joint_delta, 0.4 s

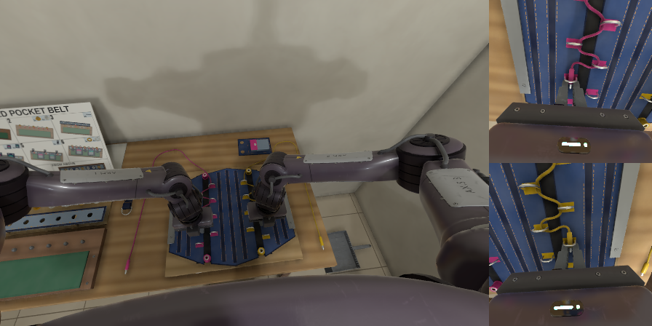R joints 63 31 -103 95 -65 -26 151, 376 -104 870, 0 0 -100, 1 -100 0, 8. L joints 70 31 -112 98 -60 -21 155, 374 114 871, 0 0 -100, 1 -100 0, 9. Torso joints 891. Base. Camera 128 -8 1591, 56 -7 -82, -12 -99 0

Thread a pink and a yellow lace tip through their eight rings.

R490513497535499479519492 L491508497529499478517491 B500500500
